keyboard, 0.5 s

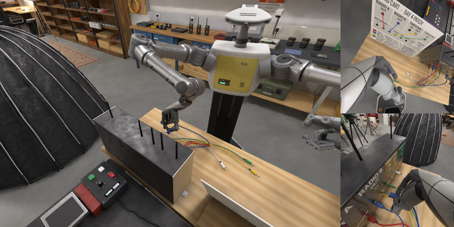R -15 557 541, -4 87 -49, -82 25 51, 1, tips 18 38 122, 19 62 124, 7 48 68, -12 47 60. L 421 392 370, -54 49 69, 13 -76 64, 13, tips 16 -30 122, 18 -72 124, 6 -46 80, -11 -43 71. Base. Camera 1576, -2 64 77, 100 3 0

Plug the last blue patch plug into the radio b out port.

R> a7 f6 s8 e2 x1 L> x1
